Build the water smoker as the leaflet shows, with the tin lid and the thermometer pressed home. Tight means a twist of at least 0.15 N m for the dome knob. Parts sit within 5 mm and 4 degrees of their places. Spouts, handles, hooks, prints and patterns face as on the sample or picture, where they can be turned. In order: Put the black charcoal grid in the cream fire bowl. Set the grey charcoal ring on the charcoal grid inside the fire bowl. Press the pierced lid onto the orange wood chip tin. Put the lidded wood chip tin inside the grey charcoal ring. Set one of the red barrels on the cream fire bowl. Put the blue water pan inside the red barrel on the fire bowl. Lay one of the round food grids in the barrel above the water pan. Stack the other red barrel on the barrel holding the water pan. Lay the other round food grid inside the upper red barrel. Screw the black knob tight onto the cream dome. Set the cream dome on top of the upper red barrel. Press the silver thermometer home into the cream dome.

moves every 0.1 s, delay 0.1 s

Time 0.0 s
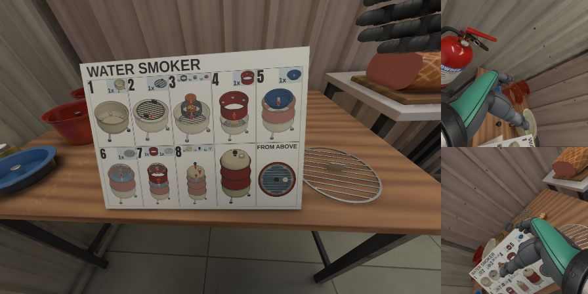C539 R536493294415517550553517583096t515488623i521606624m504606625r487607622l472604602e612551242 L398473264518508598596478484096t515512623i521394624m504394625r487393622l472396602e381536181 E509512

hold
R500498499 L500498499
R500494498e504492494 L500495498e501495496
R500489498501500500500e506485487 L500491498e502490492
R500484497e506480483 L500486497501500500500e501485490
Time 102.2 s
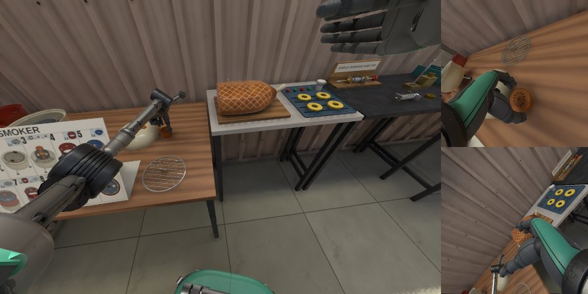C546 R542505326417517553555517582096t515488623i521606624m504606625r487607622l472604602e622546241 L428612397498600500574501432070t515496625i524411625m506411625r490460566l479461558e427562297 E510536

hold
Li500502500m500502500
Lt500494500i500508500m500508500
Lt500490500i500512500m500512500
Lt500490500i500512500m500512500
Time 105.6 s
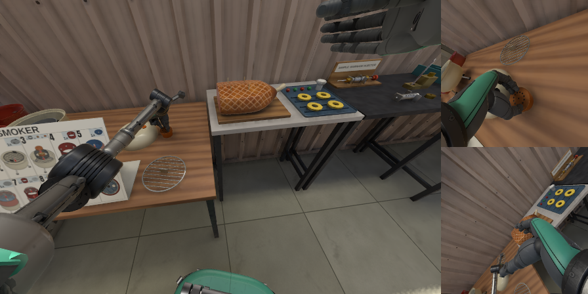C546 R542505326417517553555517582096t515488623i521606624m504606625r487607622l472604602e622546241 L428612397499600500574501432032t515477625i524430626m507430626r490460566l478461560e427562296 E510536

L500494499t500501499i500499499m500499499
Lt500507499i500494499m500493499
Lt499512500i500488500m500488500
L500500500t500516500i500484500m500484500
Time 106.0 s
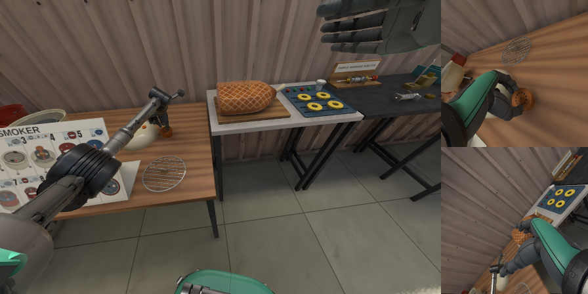C546 R542505326417517553555517582096t515488623i521606624m504606625r487607622l472604602e622546241 L428610397499600500574501432040t515480624i524426625m507426625r490460566l478461560e427562297 E510536

Lt500515500i500486500m500486500
Lm500491500
Li500496500
hold
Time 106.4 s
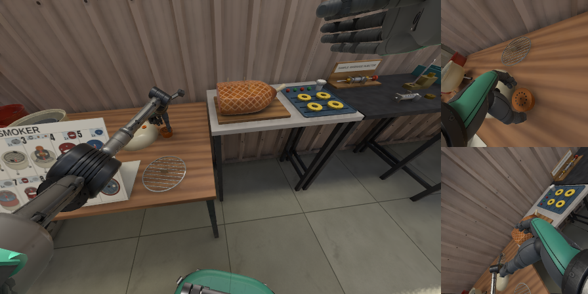C546 R542505326417517553555517582096t515488623i521606624m504606625r487607622l472604602e622546241 L428610397499600500574501432072t515497624i524410626m507410625r490460566l478461560e427562297 E510536

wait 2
L501507500502500502500
L501514500503500504500
L501514500
L500510500501500501500
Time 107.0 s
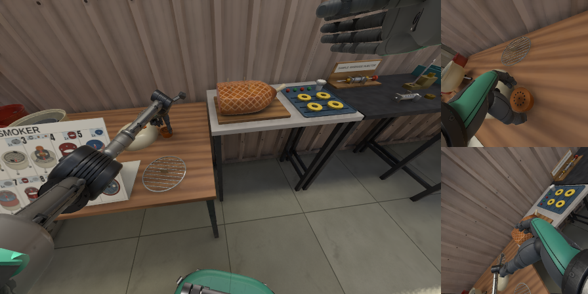C546 R542505326417517553555517582096t515488623i521606624m504606625r487607622l472604602e622546241 L428614398495600502573505432073t515498624i524409626m507409626r490460566l478461560e427564296 E510536

hold
hold
L499500500
L499500500t500493500i500505500m500505500
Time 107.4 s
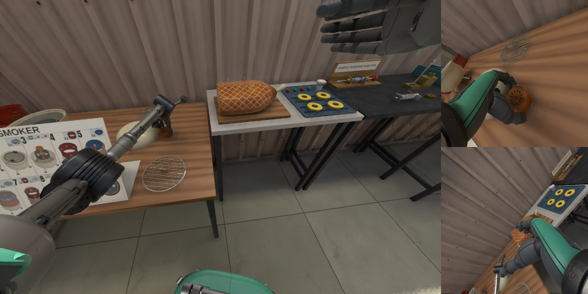C546 R542505326417517553555517582096t515488623i521606624m504606625r487607622l472604602e622546241 L428616398495600503573506432073t515498624i524409626m507409626r490460566l478461560e427564296 E510536

Lt500488500i500510500m500511500
Lt500488500i500511500m500512500
Lt500498500i499500500m500501500
Lt500494500i499500500m500500499r500500498l501499498
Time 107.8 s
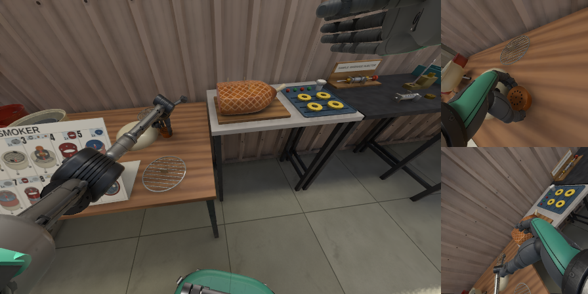C546 R542505326417517553555517582096t515488623i521606624m504606625r487607622l472604602e622546241 L428616398495600503573506432058t515490624i524417626m507417626r490460566l478461560e427564296 E510536

Lt500488500i499502500m500503499r500500497l501500497
Lt501486499i500506500m500506499l501500497
Lt501488499r500500497l501500497
Lt501487498i500509499m499509498r500500497
Lt500487498r500500497l500500498
Lr500500497l500500498
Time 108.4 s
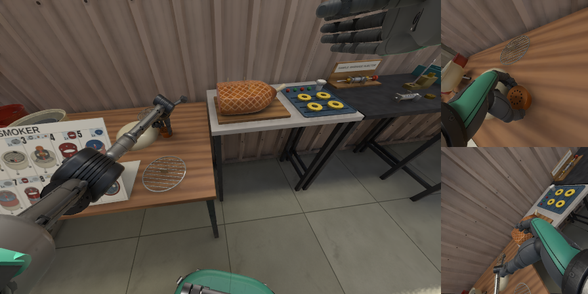C546 R542505326417517553555517582096t515488623i521606624m504606625r487607622l472604602e622546241 L428616398495600503573506432057t515488624i524416625m506417625r490460562l479461555e428564296 E510536

hold
Lt501485499i499506500m500507500r500499497l500499498
L500497500
L500494500500501500500
L499488498500502500500i500507500r499499498l500499499
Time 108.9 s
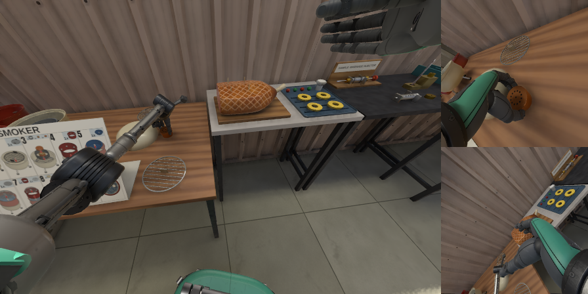C546 R542505326417517553555517582096t515488623i521606624m504606625r487607622l472604602e622546241 L428616398495600503573506432057t515488624i523416625m506417626r491459558l479460553e427564296 E510536

L497480496500504500500
L492472491500506500500
L484465484500507500500m500508498r500499499l500499499
L479461479500509499500e460496482
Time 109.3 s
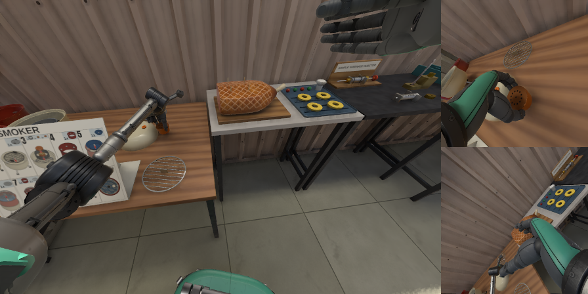C546 R542505326417517553555517582096t515488623i521606624m504606625r487607622l472604602e622546241 L425606395495600503569506427057t515488624i524416626m506417626r490458556l478459552e421564293 E510536

L476460476500509499500e458492480
L474461475499509500500
L474462474499510500500
L474461474500510500500
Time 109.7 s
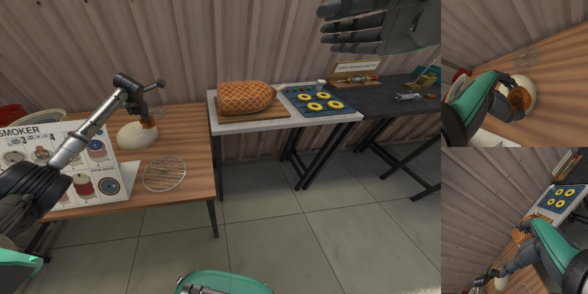C546 R542505326417517553555517582096t515488623i521606624m504606625r487607622l472604602e622546241 L415590385496600504558505419056t515488625i524417626m506417625r490458556l478458551e405562285 E510536

L474461474500509500500
L474461474499509499500
L474461474499509499500
L475462475499509500500
